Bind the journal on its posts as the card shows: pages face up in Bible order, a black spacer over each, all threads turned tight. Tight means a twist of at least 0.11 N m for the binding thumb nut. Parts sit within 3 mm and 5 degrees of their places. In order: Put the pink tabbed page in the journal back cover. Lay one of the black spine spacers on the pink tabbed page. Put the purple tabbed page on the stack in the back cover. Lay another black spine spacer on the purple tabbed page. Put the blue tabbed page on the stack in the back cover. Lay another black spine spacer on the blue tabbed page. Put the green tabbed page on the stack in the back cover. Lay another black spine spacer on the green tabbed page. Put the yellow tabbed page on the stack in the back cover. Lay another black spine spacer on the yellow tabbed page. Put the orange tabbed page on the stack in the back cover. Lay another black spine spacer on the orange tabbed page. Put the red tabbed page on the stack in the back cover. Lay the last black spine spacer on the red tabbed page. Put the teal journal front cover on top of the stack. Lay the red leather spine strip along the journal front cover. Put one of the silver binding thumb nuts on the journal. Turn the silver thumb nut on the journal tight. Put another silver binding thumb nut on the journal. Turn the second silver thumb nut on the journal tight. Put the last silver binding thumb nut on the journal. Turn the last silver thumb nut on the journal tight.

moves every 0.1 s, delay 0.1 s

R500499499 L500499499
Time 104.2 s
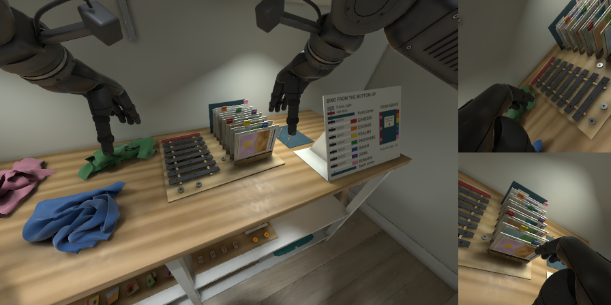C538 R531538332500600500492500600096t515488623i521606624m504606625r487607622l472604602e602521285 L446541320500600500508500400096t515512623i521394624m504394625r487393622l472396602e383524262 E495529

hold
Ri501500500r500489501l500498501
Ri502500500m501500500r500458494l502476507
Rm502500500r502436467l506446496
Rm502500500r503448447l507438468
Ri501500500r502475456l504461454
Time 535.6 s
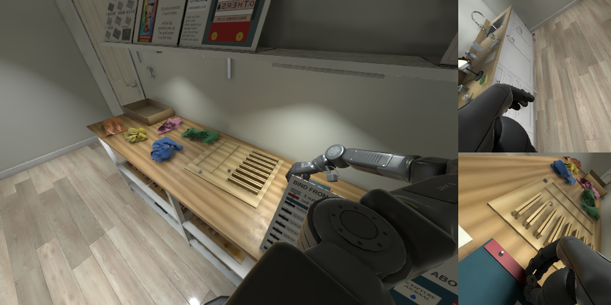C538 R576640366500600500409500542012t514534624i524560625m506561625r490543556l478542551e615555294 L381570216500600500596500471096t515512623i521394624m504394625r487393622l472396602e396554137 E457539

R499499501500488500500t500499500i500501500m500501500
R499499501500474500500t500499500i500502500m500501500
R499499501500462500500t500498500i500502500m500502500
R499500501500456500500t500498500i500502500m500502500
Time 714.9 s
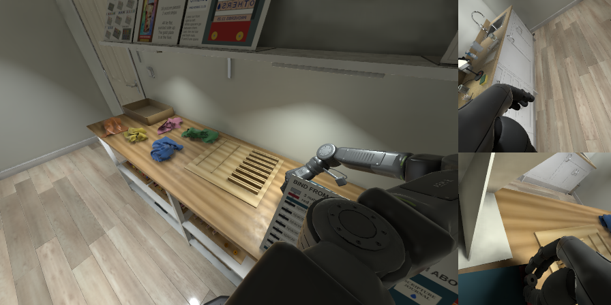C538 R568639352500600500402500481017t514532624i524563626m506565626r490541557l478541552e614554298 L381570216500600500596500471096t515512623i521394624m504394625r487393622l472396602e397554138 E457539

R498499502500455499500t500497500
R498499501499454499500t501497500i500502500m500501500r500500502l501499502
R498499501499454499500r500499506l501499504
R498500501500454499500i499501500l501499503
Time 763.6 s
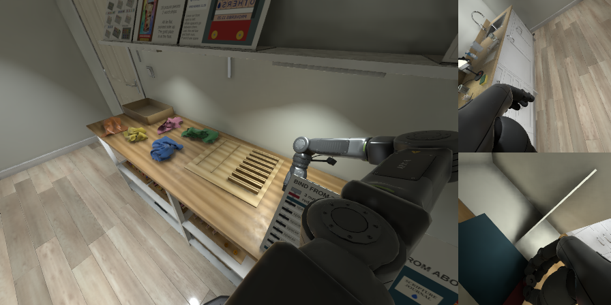C538 R568639348500600501459501409012t514532624i525559625m506558625r490540561l479540555e606553314 L381569216500600500596500471096t515512623i521394624m504394625r487393622l472396602e397554138 E457539

Rm500490496l500500498
Rt503521492m500490495r500501497l500501498
Ri497487495l500501498
Rt504522492m500489495
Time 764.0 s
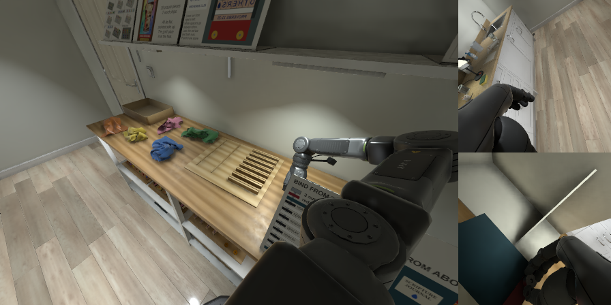C538 R568639348500600501459501409012t514533624i524560626m506558625r490540558l479540553e606553314 L381569216500600500596500471096t515512623i521394624m504394625r487393622l472396602e397554138 E457539

Rr500501499l500501499
hold
R499500501500501500500t504526489i497485494m499488494r500502499
R499500501500503500500
R499500501500506500500
R499499501500509500500t504522492i498486495m500489495r499501499
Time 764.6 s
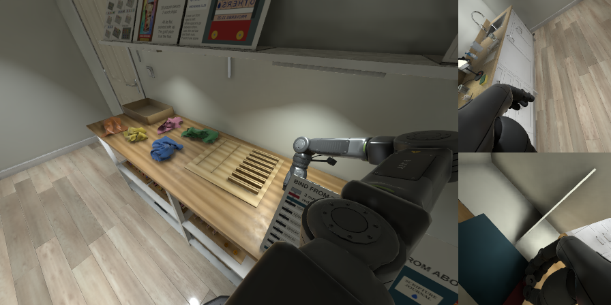C538 R568639348500600501458501409011t514533624i523560626m506558625r490542556l478541551e606553314 L381569216500600500596500471096t515512623i521394624m504394625r487393622l472396602e397554138 E457539

R499499501500511500500t504519494i499488496m500491496
R499500501500512500500t505522492i498486495m499489495
R500500500500512500500t505524490i497486494m499487494
R500500501500512500500t506526489i497486494
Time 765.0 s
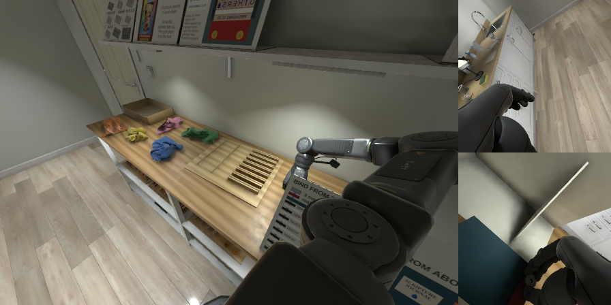C538 R568639348500600501444500417011t513533624i524559625m506559625r490543556l478542551e608552312 L381569216500600500596500471096t515512623i521394624m504394625r487393622l472396602e397554138 E457539

R499500501500512500500m499487493e505501491
R499499501500512499500t509526489m498486493
R499499501500512500500
R500499500500512500500
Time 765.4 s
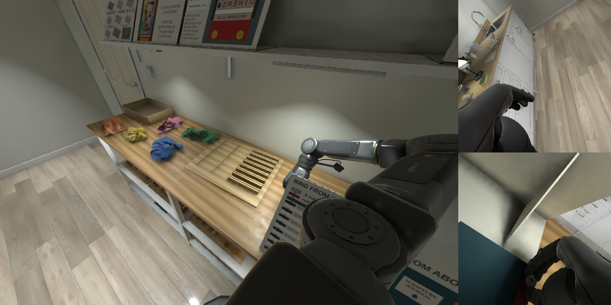C538 R568639348500600501432501426010t511534623i525559625m506558625r490543556l478542551e609553309 L381569216500600500596500471096t515512623i521394624m504394625r487393622l472396602e396554138 E457539

R500499499500512500500i496485494m500489495
R500499499500511500500
R499499499500510500500t511524490
R499499500500507500500
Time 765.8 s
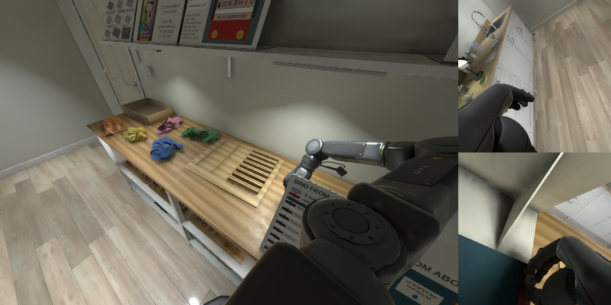C538 R568639348500600500421500438009t511534623i525559625m505557625r490543556l478542551e611552306 L381569216500600500596500471096t515512623i521394624m504394625r487393622l472396602e396554137 E457539

R499499500500505500500
R500499500500504500500
R499499499500504499500t513525490i496484494
R499499499500504499500
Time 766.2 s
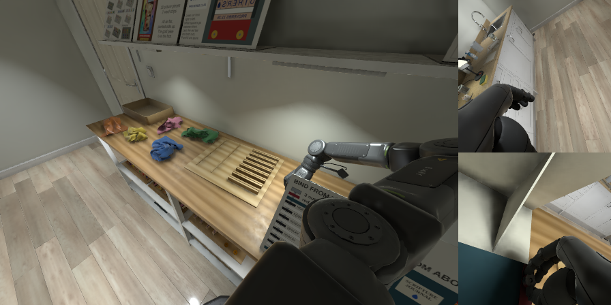C538 R568639348500600500417500444009t511534623i524559625m505557625r490543556l478542551e611551305 L381569216500600500596500471096t515512623i521394624m504394625r487393622l472396602e396554137 E457539

R500499500500504500500
R500499500500504500500
R500499500500505500500
R499499500500505500500
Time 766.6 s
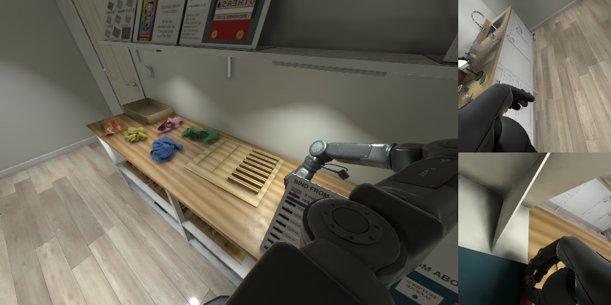C538 R568639348500600500414500449010t512534623i524560626m505557625r490543556l478542551e612551304 L381569216500600500596500471096t515512623i521394624m504394625r487393622l472396602e396554137 E457539

R499500500500504500500
R499500500501504500500
R499499500500506500500
R499499501500508500500
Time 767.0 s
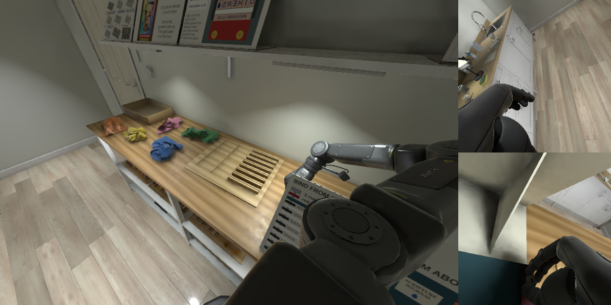C538 R568639348500600500411500454010t518533624i523559625m505558625r490543556l478542551e612551303 L381569216500600500596500471096t515512623i521394624m504394625r487393622l472396602e396554138 E457539

R499500501500508499500
R499499500500499500500t504525490m500488494
hold
hold
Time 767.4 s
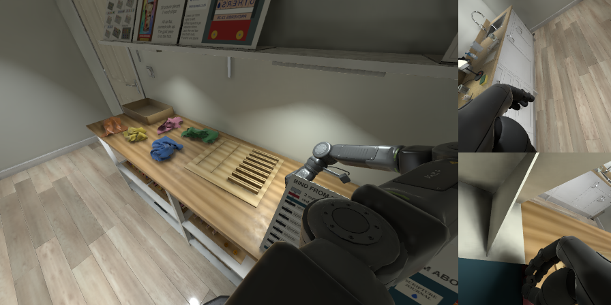C538 R568639348500600500409500459010t517533624i523559625m505558625r490543556l478542551e613550301 L381569216500600500596500471096t515512623i521394624m504394625r487393622l472396602e396554138 E457539

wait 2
Rt503522492i498487495m500490495
Rt501509497i499495498m500496498
Rt500499500i500501500m500501500
Rt500499500
Rt500498500i499502500m500502500
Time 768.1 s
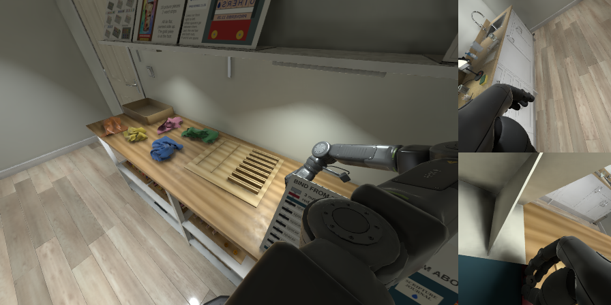C538 R568639347500600500410500457012t517532624i524560625m505559625r490543556l478542551e613551302 L381569216500600500596500471096t515512623i521394624m504394625r487393622l472396602e396554138 E457539

Rt500498500i499502500m500502500
Rt500496500i500505500m500505500r500500501
Rt499496500i500506500m500507500r500499502l500499501
Rt499498500m501506500r500498506l501498505
Rt498499500i500502500m501503500r500499504l500499504
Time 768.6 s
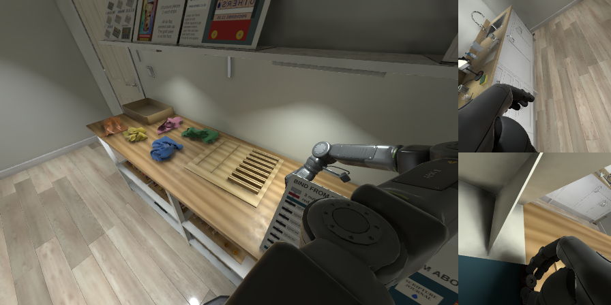C538 R568639347500600500410500457022t517528624i523565626m505564625r490542556l478541551e613551301 L381569216500600500596500471096t515512623i521394624m504394625r487393622l472396602e396554138 E457539

Rr501497505l500499503
Rr501498504l501498503
Rl501499503
Rr500500502
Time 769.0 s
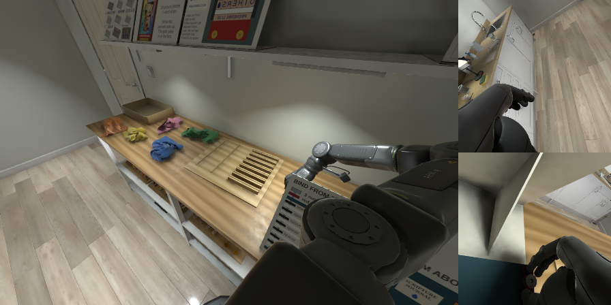C538 R568639347500600500410500457026t515526624i523567626m506567625r491539563l479539557e613551301 L381569216500600500596500471096t515512623i521394624m504394625r487393622l472396602e396554138 E457539

hold
R499499501500491500500r499501501l500500501
R499499502500479500500l500500501
R499500502500470499500r500501501l500500501
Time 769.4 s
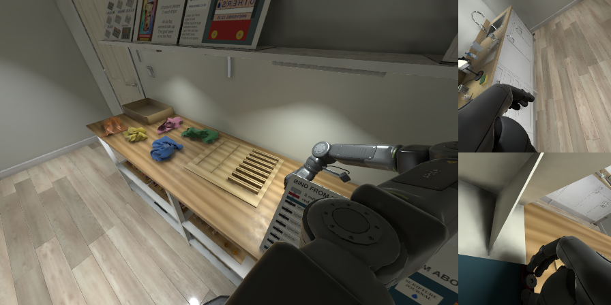C538 R568639347500600500411500454026t515526624i523567626m506567625r490539565l479539558e612551302 L381569216500600500596500471096t515512623i521394624m504394625r487393622l472396602e396554138 E457539

R499500501500468499500
R499499501500473500500
R499499500500483500500t500501500i500497500m500498500
R499499500500491499500t500504500i500494500m500495500
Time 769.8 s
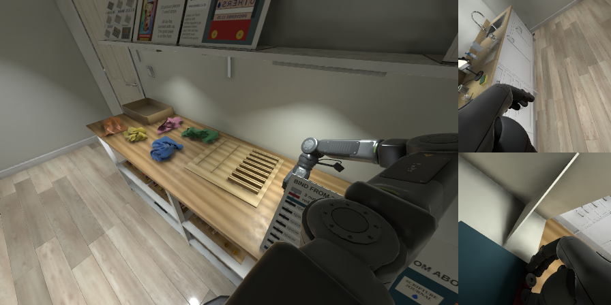C538 R568639348500600500437500423026t515526624i523567626m506567625r490540566l479539559e609552310 L381569216500600500596500471096t515512623i521394624m504394625r487393622l472396602e396554137 E457539

hold
Rt500504500i500494500m500495500
Rt500503500i500499499m500495500
R499500501t500503500i500499499m500495500
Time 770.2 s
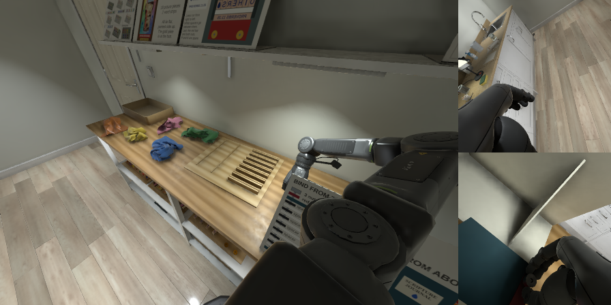C538 R568639348500600500443501418017t515531624i524562626m506562625r490540566l479539559e608552312 L381569216500600500596500471096t515512623i521394624m504394625r487393622l472396602e396554138 E457539

Rt500499500i500497499m500499500
Rt500508498i499492499m500496498r500500499
Rt502518494i498487497m499491496r500500497l501501498
Rt503527489i497484494m499487493
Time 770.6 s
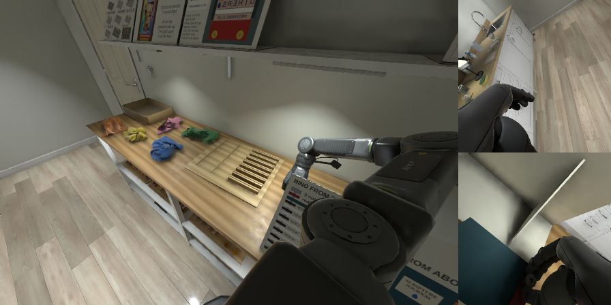C538 R568639348500600500443500418015t515531624i524562626m506560626r490540566l479539559e608553312 L381569216500600500596500471096t515512623i521394624m504394625r487393622l472396602e396554138 E457539

Rr500500497l501500497
Rt504526490i497483494m499487494r500500497l500500498
Rl500500498
Rr500500497l500500498
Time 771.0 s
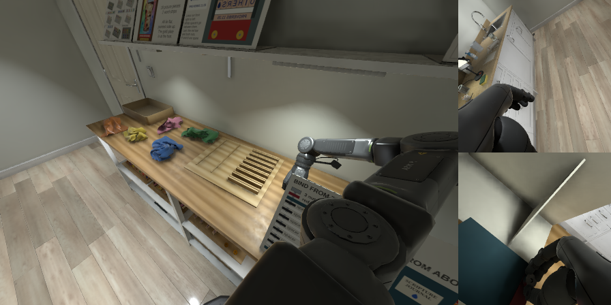C538 R568639348500600500443500418011t514533624i523561626m506559625r491540562l479539556e608553312 L381569216500600500596500471096t515512623i521394624m504394625r487393622l472396602e396554138 E457539

Rr500500497l500501498
hold
Rr499501498l500501498
hold
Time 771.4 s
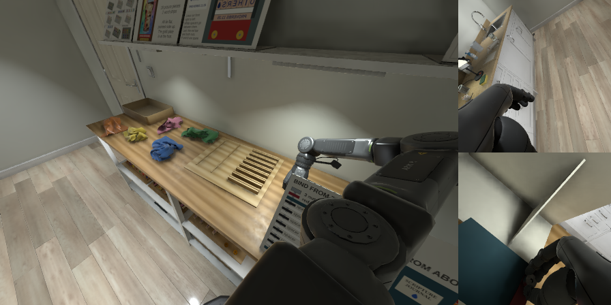C538 R568639348500600500443500418011t514533624i523560626m505558625r491540559l479540554e608553312 L381569216500600500596500471096t515512623i521394624m504394625r487393622l472396602e396554138 E457539

hold
R499499500500502500500t504526489i497483493r500501499l500501498
R499500500500504500500
R499500500500507500500
R499499501500509500500r500501499
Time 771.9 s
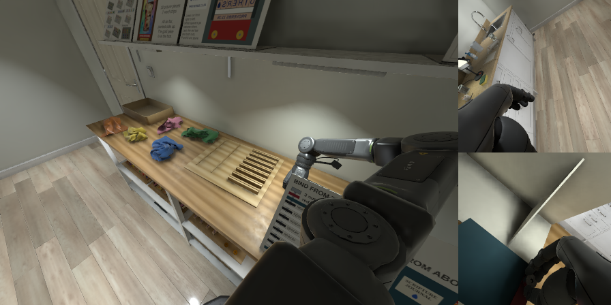C538 R568639348500600500441500419011t514533624i523560626m505558625r490541557l478542551e608552311 L381569216500600500596500471096t515512623i521394624m504394625r487393622l472396602e396554138 E457539

R499499501500509500500
R499499501500510500500
R499499501500509500500
R499499500500508500500
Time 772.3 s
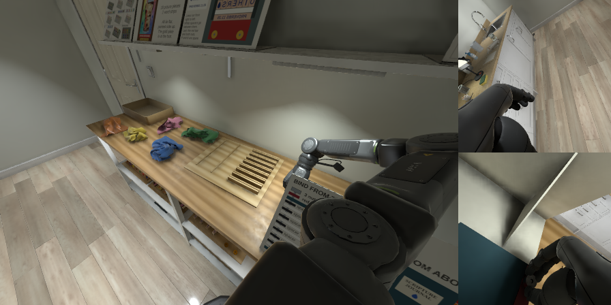C538 R568639348500600500431500427011t512533624i523559626m505559625r490542556l478542551e609552310 L381569216500600500596500471096t515512623i521394624m504394625r487393622l472396602e396554138 E457539

R499500500500506500500t508526489m501488494r500501500
R499499500500505500500
hold
hold
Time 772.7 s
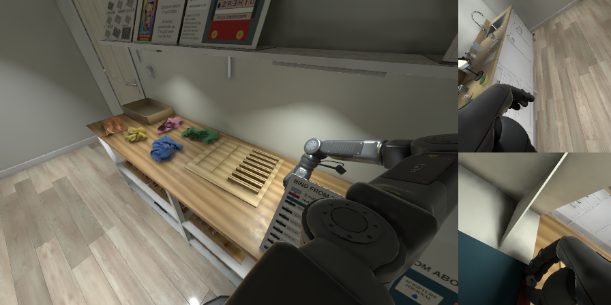C538 R568639348500600500425500434011t511533623i523559626m507559625r490543556l478542551e610551308 L381569216500600500596500471096t515512623i521394624m504394625r487393622l472396602e396554138 E457539

R500499501500502500500t510527490
R500499501500503500500
R499499500500505500500
R499500500500506500500
